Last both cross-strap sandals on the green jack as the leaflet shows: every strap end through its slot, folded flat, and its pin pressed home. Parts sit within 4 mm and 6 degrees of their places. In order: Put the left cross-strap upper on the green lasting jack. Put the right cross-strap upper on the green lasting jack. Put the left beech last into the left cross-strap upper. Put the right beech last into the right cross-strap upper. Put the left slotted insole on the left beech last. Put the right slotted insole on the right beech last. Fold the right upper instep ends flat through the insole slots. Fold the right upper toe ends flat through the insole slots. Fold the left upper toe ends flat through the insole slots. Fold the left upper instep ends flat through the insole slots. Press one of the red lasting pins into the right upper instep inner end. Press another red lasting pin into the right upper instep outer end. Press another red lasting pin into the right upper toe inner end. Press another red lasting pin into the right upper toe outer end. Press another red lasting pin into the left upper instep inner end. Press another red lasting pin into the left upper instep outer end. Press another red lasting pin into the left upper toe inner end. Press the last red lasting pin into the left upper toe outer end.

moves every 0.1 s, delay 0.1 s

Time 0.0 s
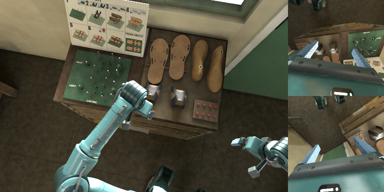C575 R597702251500600500415500552110e639659189 L494698290501600501415500552110e450658230

hold
R500498500 L500498500
R500491500e500491500 L500491500e500491500
R500483500e500482500 L500483500e500482500
R500477500e500478500 L500477500e500478500
R500474500e499478500 L500474500e501477500
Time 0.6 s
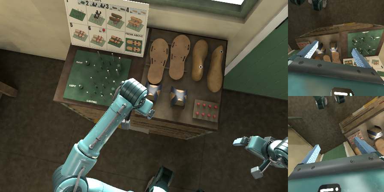C575 R597696251500600500415500552110e639653189 L493692290501600501415500552110e451651230

R500475500e499478500 L500475500e501477500
R500479500e500479500 L500479500e500479500
R500480500e500479500 L500480500e500479500
R500480500e500479500 L500479500e500479500
R500483500e501480500 L500482500e499481500
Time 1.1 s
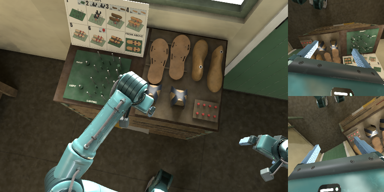C575 R597683251500600500415500552110e639641189 L494679290501600501415500552110e451639230

R500489500e502485500 L500489500e498485500
hold
hold
hold
hold
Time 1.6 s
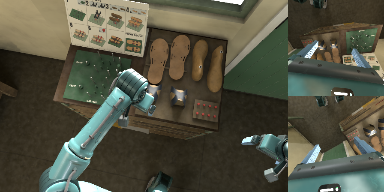C575 R597680251500600500415500553110e639638189 L494676290501600501415500552110e450635230

hold
B501501501
L500500500 B503504504
B506510509
B510515514
B514520519
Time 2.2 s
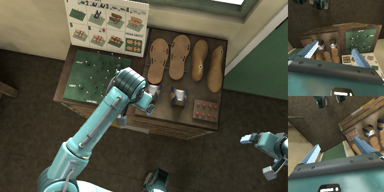C575 R594680255500600501414499551110e636637196 L490676292500600501414500551110e447635231

B517525524
B519529527
B521532530
B523534533
B524536534
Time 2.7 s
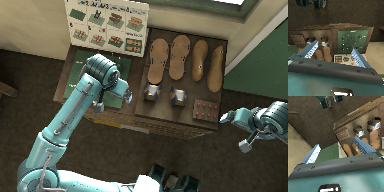C575 R576680276500600500409500542110e624637223 L469676302501600501409500542110e431635238

B524537535
B524537535
B523536534
B522534532
B521531530
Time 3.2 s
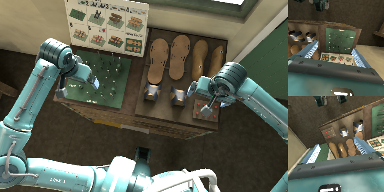C575 R549680300500600500405500530110e604637253 L440676312501600501404500529110e411635243

B519528527
B517525524
B514520519
B511516515
B507510510
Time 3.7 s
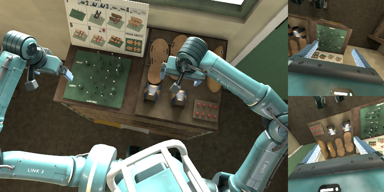C575 R529680315500600500402500521110e589637272 L419677317501600501402501521110e398635246

B503505505
hold
hold
hold
hold
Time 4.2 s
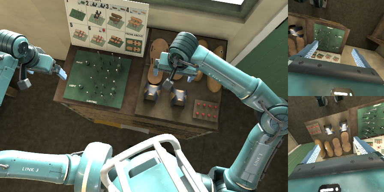C575 R526680317500600500402500520110e587637273 L416676317500600501402500519110e397635246

hold
L499500501
L498501503502499500500
L494503507504498501500
L490505511507497501500
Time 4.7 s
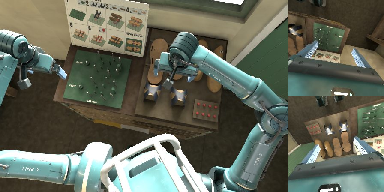C575 R526680317500600500402500520110e587637273 L415677319500600504402499518110e396636245

L487507515509497501500
L483509519512496501500
L480509523514495502500
L478509527516496503500
L477508531519496503500
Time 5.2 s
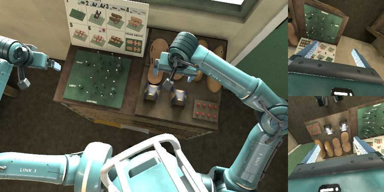C575 R526680317500600500402499520110e587637274 L405682330496596527401493509110e391643244

L477507534521496503500
L478506536522498503500
L480504538524499503500
L485501540526501503500
L492498541527504503500
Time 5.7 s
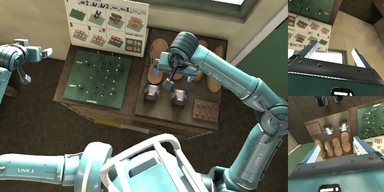C575 R526680317500600500402499520110e587637274 L394684350490576564401486501110e385655242

L501494541528507503500e490529504
L512490540530510503500e491531506
L524486537530513503500e493530509
L534482533530516504500e495530513
L540480527529519505500e497529515
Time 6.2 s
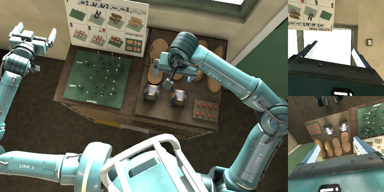C575 R526680317500600500402500520110e587637273 L402678371503532595403477511110e380671247

L540482521528520507500e499527517
L538484517528520510500e500526519
L535489514527519514500
L533494510526518516500
L533499505526518517500
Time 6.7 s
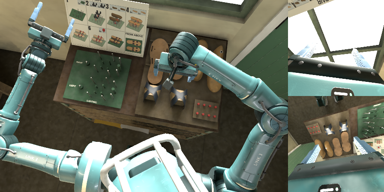C575 R526680317500600500402500520110e587637273 L422671380536488592419446525110e381684257

L537505500525519517500e507518523
L541510495524519518500e509515524
L544513489524519518500e510513524
L545518484522520517500e510511521
L543521480521521516500e511508521
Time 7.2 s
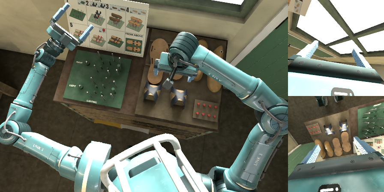C575 R526680317500600500402500520110e587638273 L444677376573471562452414516110e386693269

L541525477520522516500e512507521
L537527475518521515500e512505521
L532527475516521513500e512505518
L528527474514520512500e512503519
L523527474513519511500e511501516
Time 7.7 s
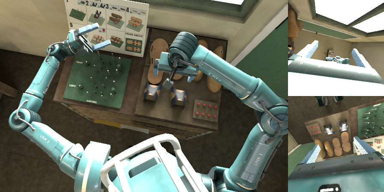C575 R526680317500600500402500520110e587638273 L464692363596481520481402498110e393695280

L518524476511518510500e510500513
L513522478509517509500e510500513
L509520481508515507500e509499512
L506516484506513506500
L505512487504510505500
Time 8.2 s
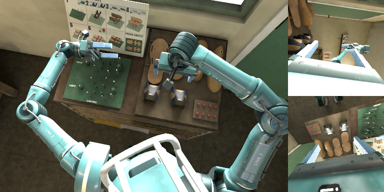C575 R526680317500600500402500520110e587638274 L471703352599495489494401485110e398695286

L503509490504507504500
L501507494503505502500
L500503497501503501500
hold
hold
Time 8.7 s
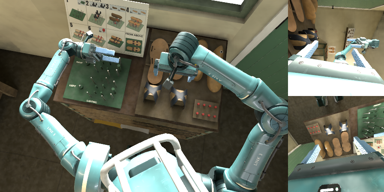C575 R526680317500600500402500520110e587637273 L472706349598500481496402481110e399695288

R496515500 L501502500500500500490
R491530500500501500495 L503505500500500500481
R488540500 L504506500
R487545500500501500495 L503505499500500500481
R487547500e494514511 L503505499
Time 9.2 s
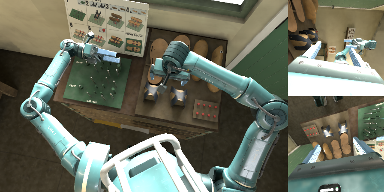C575 R521696317500600500402500521101e587643278 L473708349598500481496402481083e399696288

R486547500500501500497 L503506499500500500489
R486547500 L503506499
R486547500500501500497 L503505499500500500490
R486546500 L504505499
R486547500500501500497e486519511 L504505499500500500490
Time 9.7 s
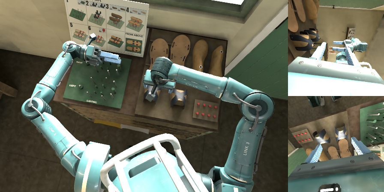C575 R514722316500600500402500522095e581653285 L475711348598500481496402481062e400697288

R488546501e486520510 L503505500
R489544500e487521509 L502505500500500500490
R493536500e490518507 L503505499
R497525500 L503505499500500500490
R499513500 L503505499
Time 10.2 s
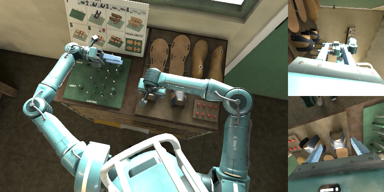C575 R509743316500600500403500523092e575663289 L476714348598500481496402481035e400699289

L503505500500500500489
R500500500500501500500 L503505499
L503505499
hold
hold
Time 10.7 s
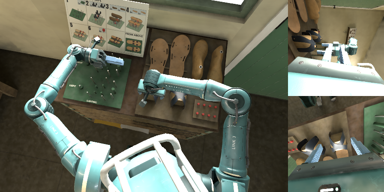C575 R509744316500600500403500523092e575664289 L478717348598500480496402481024e401700289

L500500500
hold
R500502500
R500511501
R499521501
R498530501
R499534501
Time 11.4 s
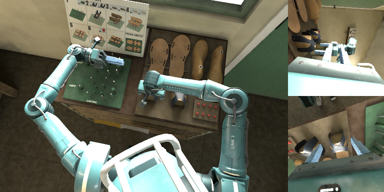C575 R508751317500600500403500523092e573668290 L478717348598500481496402481024e401700289

R500533500
R501529500
R500522500
R500514500
R500506500
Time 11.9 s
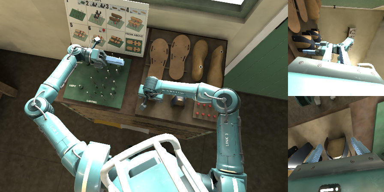C575 R509765317500600500403500523092e571676292 L478717348598500481496402481024e401700289

R500502500
hold
R500500500500500500460
R500500500500500500460
R500500500500500500460
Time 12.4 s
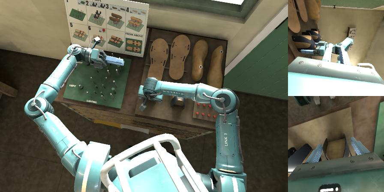C575 R508767317500600500403500523082e571677292 L478717348598500481496402481024e401700289

R500500500500500500460
R500500500500500500460
R500500500500500500490
R500500500500500500490
R500500500500500500490
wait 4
R500485500 L501500500
R500468500e505478497 L502500499
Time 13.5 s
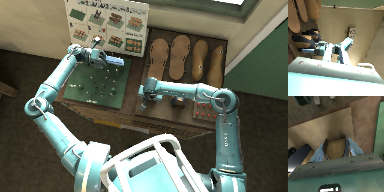C575 R508765317500600500403500523072e571676292 L478717348598500481496402481024e401700289

R500455500e506471495 L504499498
R500449499500499501500e509469493 L504499498
R499451500501499506500e518474492 L504499499
R497458501503499511500e527483492 L504499499
R497469502504499516500e533491492 L506499498
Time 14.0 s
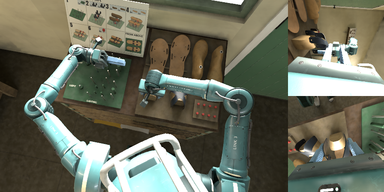C575 R508740317491600503403491522072e579662288 L480716347598500481496402481024e401700289

R496480502505498518500e534500493 L506499498
R496486502505498518500e534506493 L506499498
R496487502505498518500e533508492 L506499497
R496487502505498519500 L507499497
R497487502506499519500 L507499497
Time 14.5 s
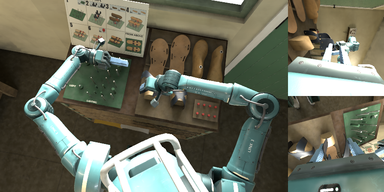C575 R506730318458590511411457516072e597664284 L484716346598500481496402481024e401699289

R497487501505499518500 L508499497
R497487501505498518500 L508499497
R497487502505498519500 L508499497
R497486502505498519500 L508499497
R498485501505498518500 L508499498
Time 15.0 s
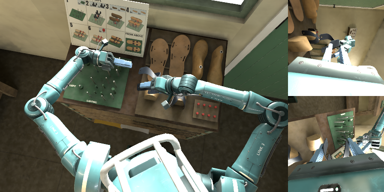C575 R504723319429568517432427508072e612675278 L488715344598500481497402481024e401700289

R498485501506499518500 L507499498
R497485501505498519500 L506499498
R498485501505498519500 L505499498
R499485501505498519500 L505499498
R498484500505498519500 L505499498
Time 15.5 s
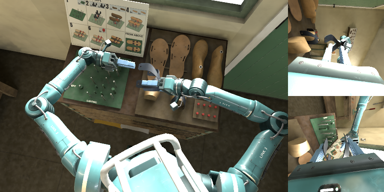C575 R503715319410538520461408498072e620692272 L491715343598500480496402481024e401700289

R499484500506498519500 L504499498
R499484500506498518500 L503499499
R500484501505498518500 L503499499
R500485500505498517500
R500491500503499511500 L501500499
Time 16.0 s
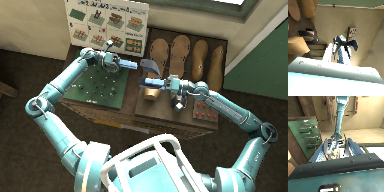C575 R503706320402504519494401488072e617717265 L493714342598500480496402481024e402700289

R500497500501500504500
hold
hold
hold
L510497500500498499500e501497502
L520493500501496499500
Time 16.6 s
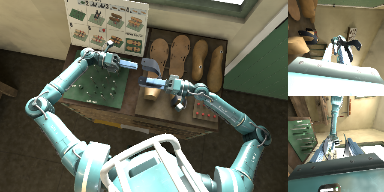C575 R503705320402500519497401487072e616719264 L494714342598500481496402481024e402699290

L525494498
L526498496501499500500
L521500496
L514500497
R500500500 L507500499
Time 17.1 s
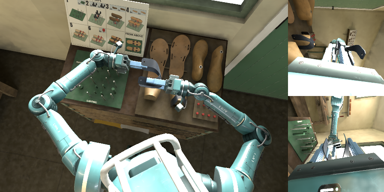C575 R503705320402500519497401487072e616719265 L506712341599499484496402480024e405700292

hold
L500500500
L500500500500500500476
hold
hold
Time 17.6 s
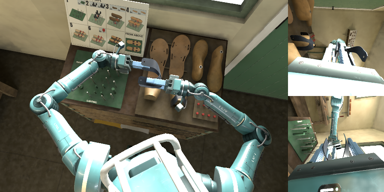C575 R503705320402500519497401487072e616719264 L507712341599499484496402480014e405700293

hold
hold
hold
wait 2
R500500500500500500512
hold
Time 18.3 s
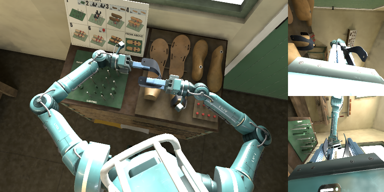C575 R503705320402500519497401487072e616719264 L507712341599499484496402480002e405700293

hold
hold
R505500499 L493499501
R514500497 L481500503
R524501495500500500507 L473501503503502502500
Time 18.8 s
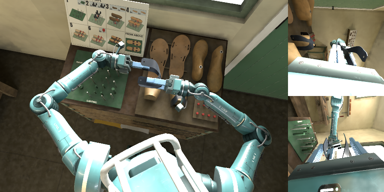C575 R505705319402500519497401487084e618720263 L505712341599500484496402480002e404700291

R533502493500500499500 L471502501507506506500
R532504493499500495505 L476502499510509509500
R524509495498500489500 L482503498511510510500
R515512497497500486500 L486504497512511510500
R510514498496501485500 L487504497512511510500
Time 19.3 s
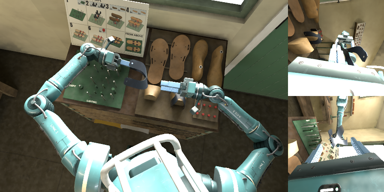C575 R520708316403512519486402489092e628713255 L492713341595516472506407464002e403695292

R508514499496501485500 L487503497512510510500
R507513498497501485500 L486503497512510510500
R508513498497501485500 L486503498512510510500e504487506
R509513498496501485500 L486503498512511511500e504487505
R508513498496501485500 L486503498512510511500e502488503
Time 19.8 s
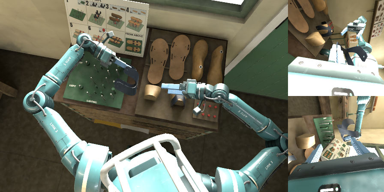C575 R524715315410540519459409496092e631701257 L485715339583542462514420442002e404689294

R508513498496500485500 L486503499512510510500
R508513498496500485500 L485503499512511510500
R509512498497501485500 L485503499511511510500
R509513498497501484500e497481508 L485503499511510510500
R509512498497501484500 L486502499512510510500
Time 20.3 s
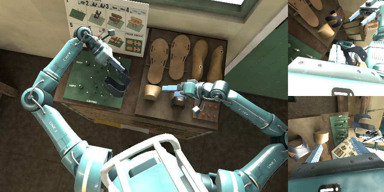C575 R529723314425564516435424503092e630692261 L477717339564565459514438423002e405684295

R509512498496501485500 L485502499512510510500
R510512498496501485500 L485502500512510511500
R510512498497501485500 L485502500512511511500
R510511497497500485500 L485502500512511510500
R510511497496500485500 L484501501512510510500
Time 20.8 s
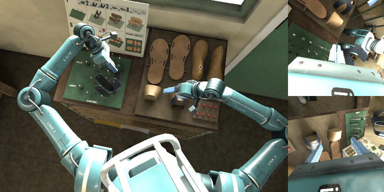C575 R534729313447584512416446508092e627685266 L469718338541585466508460409002e404679294

R509511497496501485500 L484501501512510510500
R510510498497501485500 L485501501512510510500
R510510498497501485500 L485501501511510510500
R510511497496500485500 L485501501511510510500
R510510497496500485500 L485501501512510510500
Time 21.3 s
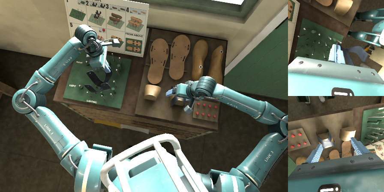C575 R539735311473596507405472512092e620680272 L460719339519596481495482402002e402677291

R510512497496501485500e486489511 L485503501512510510500
R510514497497501485500 L486508501511510510500
R508516498497500488500 L489516501509508508500
R505518500498500492500 L495522501e496502496
R502516499 L498519500501501501500
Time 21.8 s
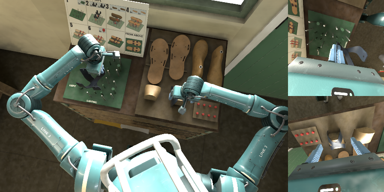C575 R544743310498600500401498514092e613678278 L453724339500600499480499402002e399677288

R501508499500500499500 L500509500
hold
hold
L500499500
hold
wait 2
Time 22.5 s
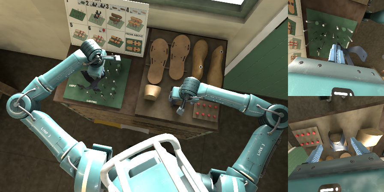C575 R545746310500600500401500514092e613679278 L453728339500600500480500402002e398678288

R499507500 L501510501
R499515500 L502521503
R499522500 L503527504501500499500
R500526500 L502528503
R500528500 L501526501
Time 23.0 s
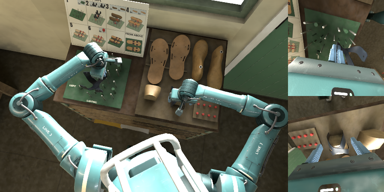C575 R544755310500600500401500514092e612683279 L454738341501600500480501402002e399681289

R500527500 L500523500
R500522500 L500519500
R500517500 L500515500
R500512500 L500512500
R500509500 L500510500
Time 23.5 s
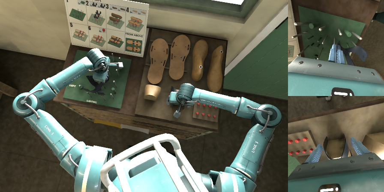C575 R544766310500600500401500514092e611689280 L454748341501600501480501402002e399684289

L500506500
hold
R500500500
hold
R500500500500500500460 L500500500500500500512
R500500500500500500460
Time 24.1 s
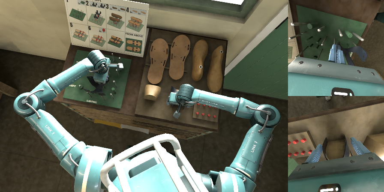C575 R544767310500600500401500513088e610690280 L454750341501600501480501402004e399685289

R500500500500500500460
R500500500500500500460
R500500500500500500490
R500500500500500500490
R500500500500500500490
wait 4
R500488500 L500486500
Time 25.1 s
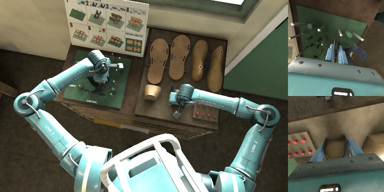C575 R544767310500600500401500513072e610690280 L454750341501600501480501402014e399685289

R500475500 L501472500499500499500
R500463499 L504462499497497497500
R500456499 L507461498493494495500
R497453501500500503500 L510468498490492493500e506488505
R494457502501499506500e507481494 L512480498488490491503e507494507
